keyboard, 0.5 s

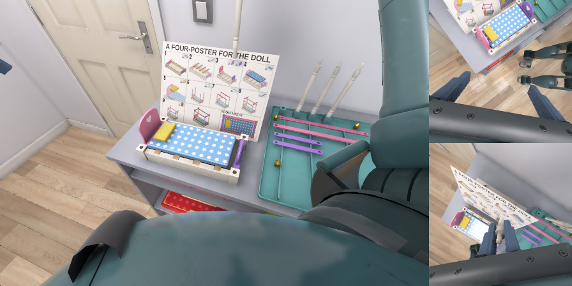R 62 30 554, -11 97 22, 89 0 45, 15. L -366 141 250, 41 90 17, 39 0 -92, 110. Base. Head -27 49. Camera 495, 0 76 65, 100 0 0

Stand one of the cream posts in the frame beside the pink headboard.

R> a105 f59 s19 q6 x15
